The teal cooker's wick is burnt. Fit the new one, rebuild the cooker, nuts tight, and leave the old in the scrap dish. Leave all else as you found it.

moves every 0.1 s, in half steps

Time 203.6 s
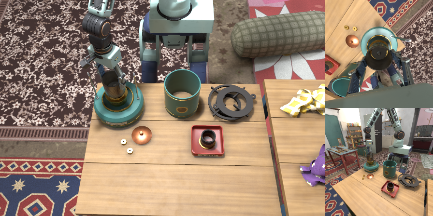C559 R444730422500600500415500552081e475597474

R500510500
R500510500
R500510500
R500510500
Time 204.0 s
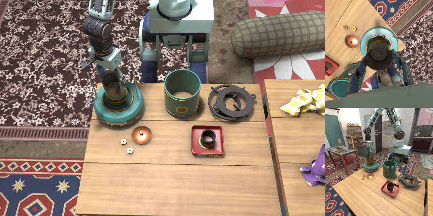C559 R444733422500600500415500552081e474598473

R500510500
R500510500
R500510500
R500510500
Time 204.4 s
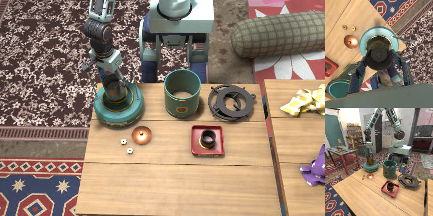C559 R444735422500600500415500552081e473599472

R500510500
R500510500
R500500500
hold
